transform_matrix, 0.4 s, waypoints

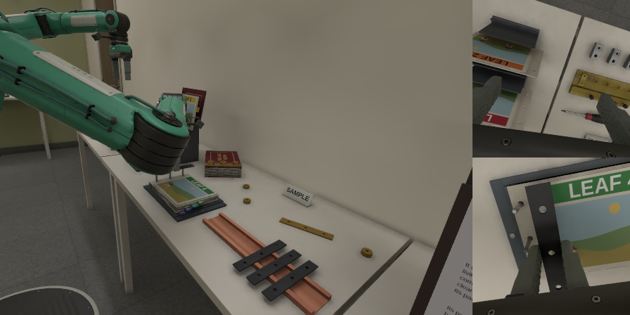R 531 -222 88, 0 0 -100, -11 -99 0, 23. L 543 198 363, 0 0 -100, 0 100 0, 110. Base. Camera 97 -930 395, 69 66 -31, 71 -71 6
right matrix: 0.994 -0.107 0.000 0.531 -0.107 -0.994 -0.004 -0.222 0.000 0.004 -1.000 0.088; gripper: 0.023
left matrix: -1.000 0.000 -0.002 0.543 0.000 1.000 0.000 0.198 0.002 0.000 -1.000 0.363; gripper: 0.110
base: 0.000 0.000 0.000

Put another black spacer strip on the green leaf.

right matrix: 0.994 -0.106 0.001 0.532 -0.106 -0.994 -0.003 -0.220 0.001 0.003 -1.000 0.088; gripper: 0.000
left matrix: -1.000 0.000 -0.001 0.543 0.000 1.000 0.001 0.198 0.001 0.001 -1.000 0.363
base: 0.000 0.000 0.001
